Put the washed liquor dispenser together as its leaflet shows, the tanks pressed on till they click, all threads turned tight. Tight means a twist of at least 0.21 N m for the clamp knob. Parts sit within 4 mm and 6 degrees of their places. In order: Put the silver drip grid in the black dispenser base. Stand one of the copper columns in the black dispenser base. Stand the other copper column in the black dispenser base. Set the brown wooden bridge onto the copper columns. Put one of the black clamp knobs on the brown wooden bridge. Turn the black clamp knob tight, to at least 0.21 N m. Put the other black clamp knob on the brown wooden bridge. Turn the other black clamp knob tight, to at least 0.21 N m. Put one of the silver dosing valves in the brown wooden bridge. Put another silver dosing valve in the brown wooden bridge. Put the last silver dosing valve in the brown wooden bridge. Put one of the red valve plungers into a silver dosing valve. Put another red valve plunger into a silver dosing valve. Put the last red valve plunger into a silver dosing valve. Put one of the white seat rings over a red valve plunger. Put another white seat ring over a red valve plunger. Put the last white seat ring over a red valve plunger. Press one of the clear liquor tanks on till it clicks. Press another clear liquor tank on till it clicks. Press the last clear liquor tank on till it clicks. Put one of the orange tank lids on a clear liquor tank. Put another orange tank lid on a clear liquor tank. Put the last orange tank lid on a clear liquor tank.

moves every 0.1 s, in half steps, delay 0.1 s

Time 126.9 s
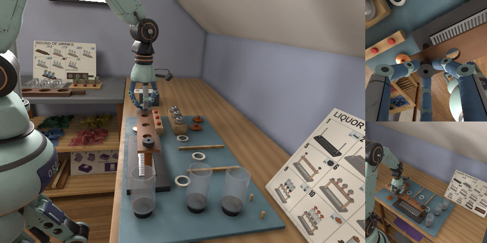C525 R471571437500600500429500430026t500479645i519510646m483511646e416449404

R500498502500490500500t500502500i496499499m503498499
R500500502500476500500t500499500i501500500m499501500
R500500502500456500500t500497500i503501500m497502500
R500500500500426500500t500496500i503501500
R500500500502400500500t500497500
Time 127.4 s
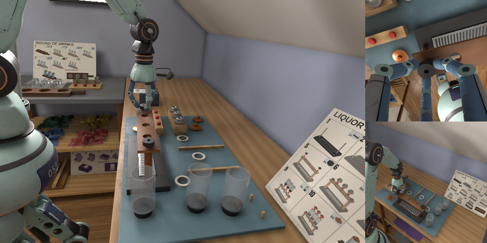C525 R471571437500600500449500414030t500477646i521511646m480512646e416449404

R500500500502390500500i502501500m498501500
R500500500500388500500t500499500i501501500m498501500
R500500500500388500500t500499500i501501500m498501500
R500500500500388500500t500498500i501502500
R500500500500388500500m498500500
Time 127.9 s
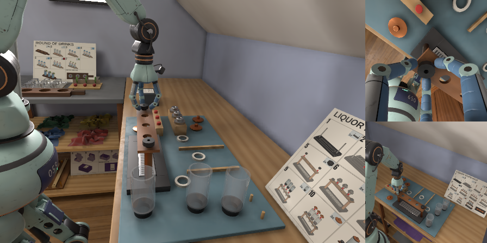C525 R471571437500600500547500412036t500474646i523512646m478514646e416449404

R500500500500390500500t500499501
R500500500500388500500
R500500500500386500500
R500500500500390500500
R500500500500388502500
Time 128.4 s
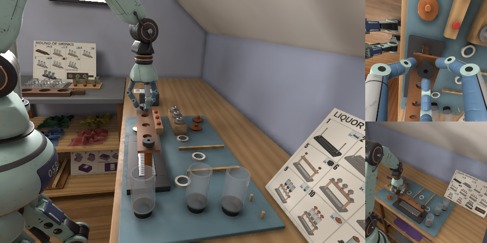C525 R471571437500600500600500497039t500473647i523514646m476514646e416449404

R500500500500388502500
R500500500500390500500
R500500500500390500500
R500500500500388500500
R500500500500388500500
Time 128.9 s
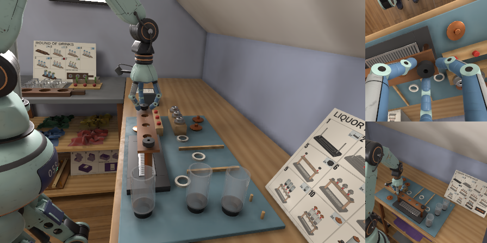C525 R471571437500600500553500585039t500473647i523514646m476514646e416449404

R500500500500390500500
R500500500500388500500
R500500500500388500500
R500498500500388500500
R500498500500388500500
